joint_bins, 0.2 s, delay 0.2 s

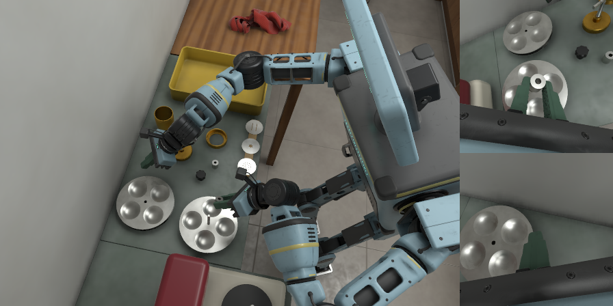R joints 99 25 -74 74 -136 65 46, 730 -154 85, 64 4 -77, 9 -100 2, 0. L joints 103 30 -82 122 -141 80 36, 521 31 144, 66 -27 -71, -67 -63 -39, 21. Torso joints 410. Base. Camera 627 397 1107, -14 -47 -87, -98 18 6

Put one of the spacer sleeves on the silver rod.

128 128 128 128 128 128 128 0 118 134 137 132 125 130 156 21 128 128 128 128
